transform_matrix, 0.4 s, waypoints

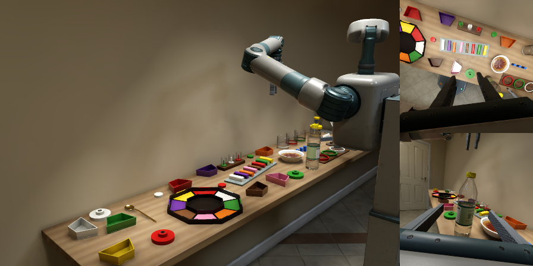R 383 -461 153, 51 86 0, 86 -51 0, 128. L 569 -127 474, 0 0 -100, 40 -92 0, 60. Base. Camera -497 1540 764, 67 -69 -26, -72 -70 -1
right matrix: 0.002 0.859 0.512 0.383 0.000 -0.512 0.859 -0.461 1.000 -0.001 -0.001 0.153; gripper: 0.128
left matrix: 0.916 0.402 0.001 0.569 0.402 -0.916 0.005 -0.127 0.002 -0.004 -1.000 0.474; gripper: 0.060
base: 0.000 0.000 0.000

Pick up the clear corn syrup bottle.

right matrix: 0.002 0.859 0.512 0.383 0.000 -0.512 0.859 -0.461 1.000 -0.001 -0.001 0.152
left matrix: 0.866 -0.501 0.002 0.571 -0.501 -0.866 0.001 -0.135 0.001 -0.001 -1.000 0.408
